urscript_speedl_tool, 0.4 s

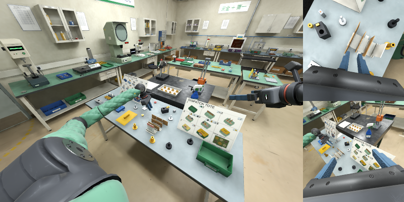R 403 233 375, -19 54 82, 97 -4 25, 110. L -10 584 719, 41 91 -9, -36 7 -93, 24. Base. Camera 759, 0 57 82, 100 0 0

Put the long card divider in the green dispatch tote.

speedl(in_tool([-0.001, 0.001, 0.000, 0.00, 0.00, 0.00]), a=5) # right
rq_move(0) # right
speedl(in_tool([0.059, -0.047, 0.176, -0.31, -0.15, 0.41]), a=5) # left
rq_move(200) # left
set_base([0.000, 0.000, 0.000])
